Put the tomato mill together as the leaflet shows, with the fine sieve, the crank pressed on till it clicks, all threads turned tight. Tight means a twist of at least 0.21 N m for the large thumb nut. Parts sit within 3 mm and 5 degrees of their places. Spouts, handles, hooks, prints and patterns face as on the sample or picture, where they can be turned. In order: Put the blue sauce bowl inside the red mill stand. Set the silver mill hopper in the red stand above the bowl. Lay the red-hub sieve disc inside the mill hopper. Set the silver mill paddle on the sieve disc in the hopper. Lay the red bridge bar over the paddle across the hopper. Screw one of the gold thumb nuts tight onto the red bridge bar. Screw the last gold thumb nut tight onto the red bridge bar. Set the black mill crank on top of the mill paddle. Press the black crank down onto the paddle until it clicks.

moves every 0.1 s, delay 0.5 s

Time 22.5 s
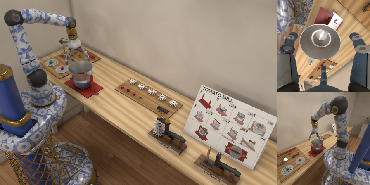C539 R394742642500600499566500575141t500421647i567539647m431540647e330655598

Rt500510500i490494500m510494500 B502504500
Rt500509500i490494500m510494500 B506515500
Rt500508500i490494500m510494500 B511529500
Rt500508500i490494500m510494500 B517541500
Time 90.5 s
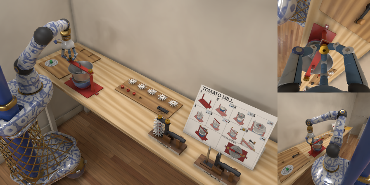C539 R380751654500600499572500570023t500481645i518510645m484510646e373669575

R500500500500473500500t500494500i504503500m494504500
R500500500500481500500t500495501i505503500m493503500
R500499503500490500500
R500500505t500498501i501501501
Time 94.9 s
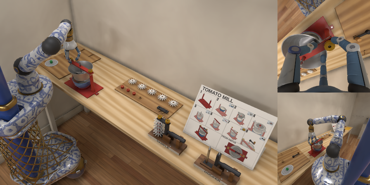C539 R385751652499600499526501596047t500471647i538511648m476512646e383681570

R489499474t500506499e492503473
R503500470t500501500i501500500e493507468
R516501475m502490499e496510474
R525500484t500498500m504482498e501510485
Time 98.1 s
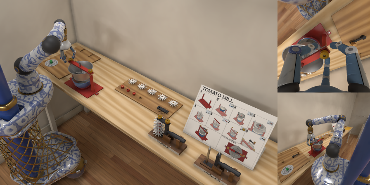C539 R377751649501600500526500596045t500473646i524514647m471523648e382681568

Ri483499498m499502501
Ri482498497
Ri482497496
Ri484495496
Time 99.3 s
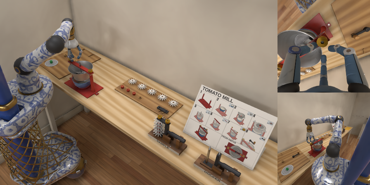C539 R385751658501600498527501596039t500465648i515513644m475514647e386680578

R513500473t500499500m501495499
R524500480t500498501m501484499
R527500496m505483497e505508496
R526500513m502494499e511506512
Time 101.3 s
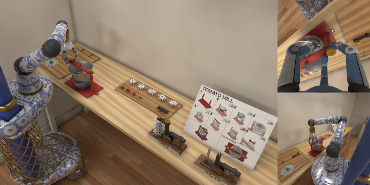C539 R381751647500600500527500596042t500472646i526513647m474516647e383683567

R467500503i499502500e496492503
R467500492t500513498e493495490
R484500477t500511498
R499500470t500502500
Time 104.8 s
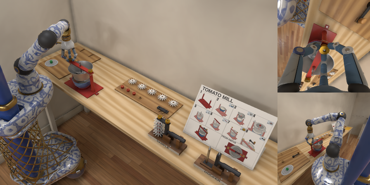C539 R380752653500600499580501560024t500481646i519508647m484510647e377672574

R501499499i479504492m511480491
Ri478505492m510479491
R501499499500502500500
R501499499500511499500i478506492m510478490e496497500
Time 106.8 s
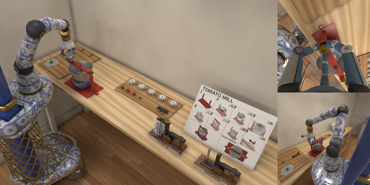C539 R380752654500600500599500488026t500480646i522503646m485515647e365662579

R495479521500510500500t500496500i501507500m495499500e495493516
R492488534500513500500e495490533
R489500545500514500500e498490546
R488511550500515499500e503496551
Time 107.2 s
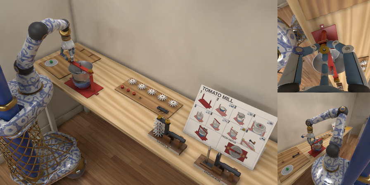C539 R380750654500600500600500501030t500478646i523506646m483515647e366662578

R488519550501516499500e508503551
R488526549501516500500e512510550
R488530547501516500500e514515549
R489534545502516499500e514519547
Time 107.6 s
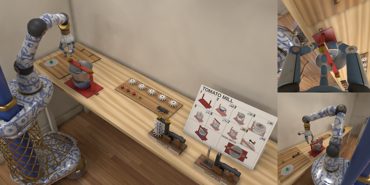C539 R377744665500600499599500485040t500472646i525514646m476514647e364659591

R490536542502516499500e511521545
R490539538502516500500
R491540534501515500500
R493537527501513500500
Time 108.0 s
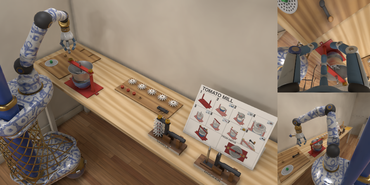C539 R371753686499600498593500462040t500472646i525514646m476514647e369663613

R495533521501511499500e506522525
R497524513501508499500e509520516
R498517508501505500500e507514509
R499508503e503506504
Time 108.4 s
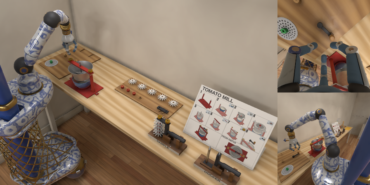C539 R367769703499600499581500442040t500472646i525514646m476514647e373673632

hold
R500500500
hold
hold
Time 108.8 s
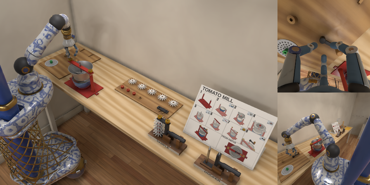C539 R365781711500600499572499430040t500472646i525514646m476514647e376681641

hold
R500505500
R499511501t500503500i498499500m502498500
R499516502t500508500i493497500m507495500
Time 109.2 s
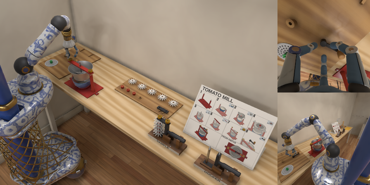C539 R365782712500600499571500430040t500472646i525514646m476514647e376681641

R499518501t500512500i490495500m510494500
R500517500t500510500i490495500m509495500
R500513500t500505500i496498500m505497500
R500507500t500501500i500499500m501499500
Rt500506497i493496496m508495495
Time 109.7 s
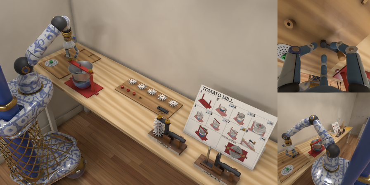C539 R365785712500600499571500430039t500473646i525514646m476514647e376683642

Rt500512494i486492492m515491491
Rt500511495i487493493m514492492
hold
R501498500
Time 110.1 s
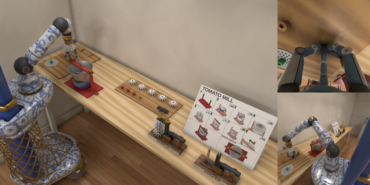C539 R365791712500600499571500430021t500483647i517510647m484509647e377686644

R501496500
R501491499
R502485498t500511494i487492493m515493492
R504476492t500513494i485491492m517492491
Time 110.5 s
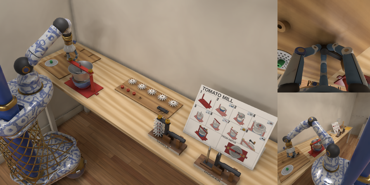C539 R364792712500600499571500430018t500484646i515509646m485508646e377686645

R507468484t500514493i483490491m518491490
R511462476i483490490m518490489
R513460470500499500500
R515460466
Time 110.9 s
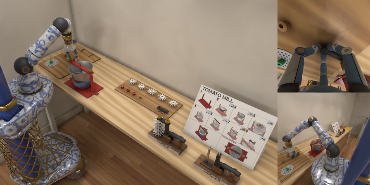C539 R365791712500600499571500430018t500484646i515509646m485508646e377685644

R516461464499499500500
R517463463
R517465462
R518466461499499501500
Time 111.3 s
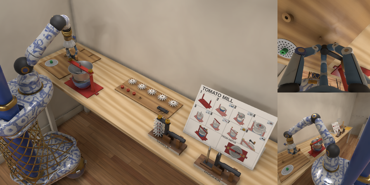C539 R368778706500600500571500430017t500485646i515509646m486508646e376677634

R518467460
R519469458499499500500
R519471457e479489465
R520475456e483493465
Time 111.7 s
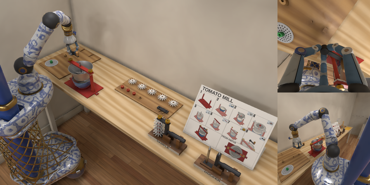C539 R374761691501600500572500431017t500485646i515509646m486508646e372665616

R521478454499499501500e485496466
R521483453e487500466
R521489452499499500500e491504467
R520496456499499500500e495506470
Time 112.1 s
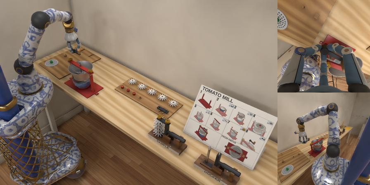C539 R383745672501600501573500432017t500485646i515509646m486508646e361656595

R517502463499499500500e498506476
R512505473i483489490m518491490e499505484
R508505482
R504502491
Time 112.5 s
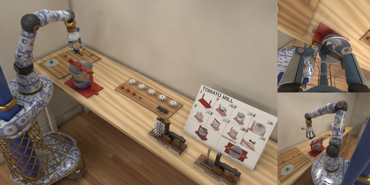C539 R392737652500600501574500433017t500485646i515509646m486508646e355656580

hold
R500500500
hold
hold
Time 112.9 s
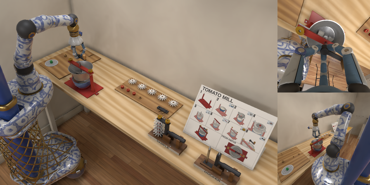C539 R399738638500600500575500434017t500485646i515509646m486508646e354658572

hold
hold
R500505500500498500500
R499510500500497500500
R499512500
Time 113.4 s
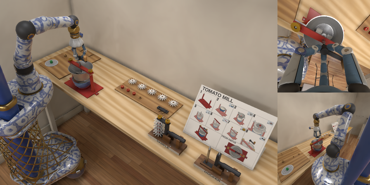C539 R399738637500600500575500434017t500485646i516509646m486508646e354658571

R500511500500498500500
R500510500
R500508500
R500504500
R500501500
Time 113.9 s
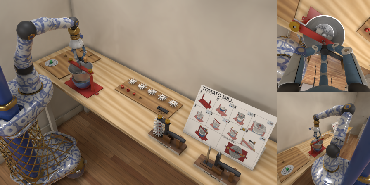C539 R399742637500600500577500436017t500485646i516509646m486508646e355659571

hold
hold
hold
R500503500t500507497i491494496m509496496
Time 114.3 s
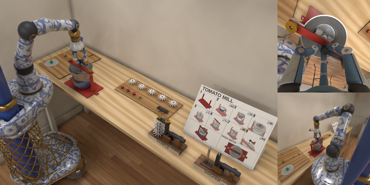C539 R399745637500600500577500437017t500485646i516509646m486508646e356659572

R500505500t500501500i499500500m501500500
R500504500t500499500i501500500m499500500e504502499
Rt500498500i501501500m499500500e503502498
Rt500498499i502501499m499501499
Rt500497499m498501499
Rt500496500i503502500m496502500
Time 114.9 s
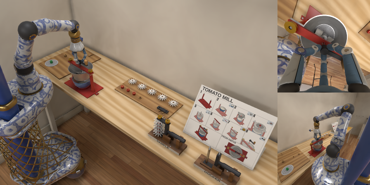C539 R399746637500600500577500437018t500484646i516509646m486509646e357659572

hold
R500498500t500497501i501501501
R500494500m498501500
R501491501t500498500i500500501
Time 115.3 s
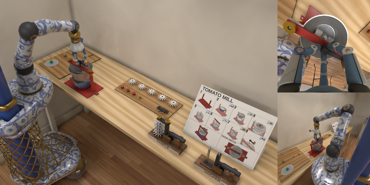C539 R399747637500600499577500437023t500482646i518510646m484510646e357660571

R501488501t500500501m500500501
R501489500t500504500i496497500m504498500
R500492500m504498500
R500495500t500506500i495497500m505497500
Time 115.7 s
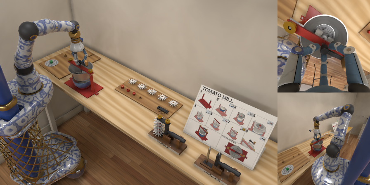C539 R399746637500600500577500437029t500478646i520512646m481511646e357660571

Rt500505500i495497500m504498500
Rt500504500m504498500
Rt500506497i492495496m508496496
Rt500502500i497499500m502499500
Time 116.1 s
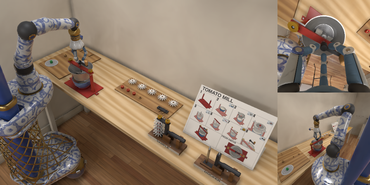C539 R399742637500600500577500437027t500479647i519511647m481511647e356659571

Rt500504500i496498500m503498500
Rm501499502
Rt500504501i497498501m503498501
Rt500504500i496498500m504498500
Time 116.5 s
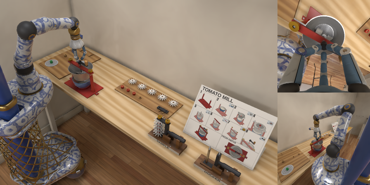C539 R399741637500600500577500437013t500486646i513507646m487508646e355659571

Rt500504500i496497500m504497500
Rt500505500i495497500m505497500
Rt500503500i497498499m504498499
R500503500t500505498i494496497m506497497
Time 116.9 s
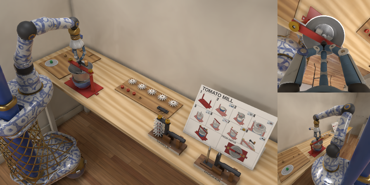C539 R399741637500600500577500437006t500489646i509505647m490506647e355659571

R500506500t500506497i493496496m507496496
R500507500
R500508500t500510495i487492493m512493493
R500511499t500520488i476486482m524486482
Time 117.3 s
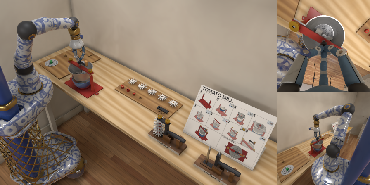C539 R399741637500600500577500437000t500492647i507504648m493504648e355659571

R500512499t500527481i467481470m532481471
R499514499m532482471
R499516499e506504499
R500517499m531482472
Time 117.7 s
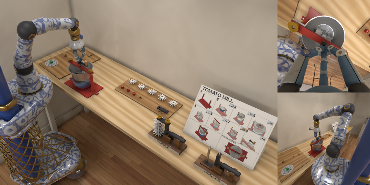C539 R400742637500600500577500437000t500493647i506504647m493504647e356659572

hold
R500517499
hold
hold
